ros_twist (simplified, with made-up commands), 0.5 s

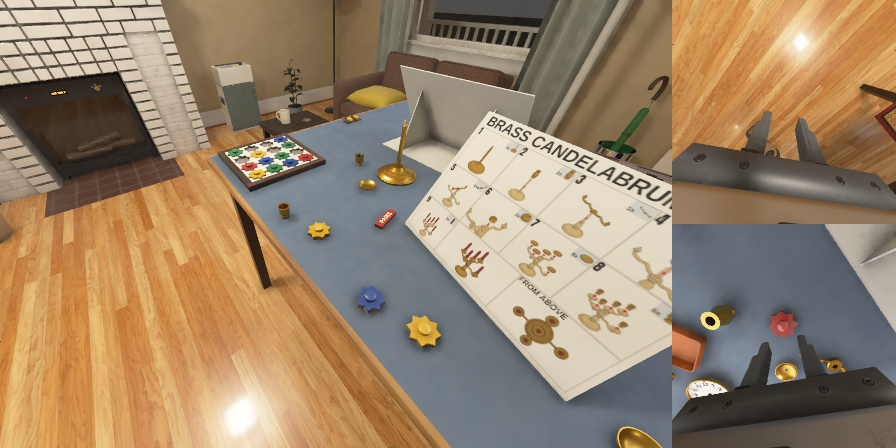R 295 -690 101, 0 0 -100, 36 93 0, 37. L 407 607 101, 0 0 -100, 84 -55 0, 34. Base. Camera 122 -15 449, 73 -13 -67, -18 -98 0

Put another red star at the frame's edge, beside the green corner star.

right_twist: {linear: {x: -0.003, y: -0.001, z: -0.087}, angular: {x: 0.00, y: 0.00, z: 0.00}}
right_gripper: {position: 0.037}
left_twist: {linear: {x: 0.000, y: 0.000, z: 0.000}, angular: {x: 0.00, y: 0.00, z: 0.00}}
left_gripper: {position: 0.034}
cmd_vel: {linear: {x: 0.000, y: 0.000}, angular: {z: 0.000}}
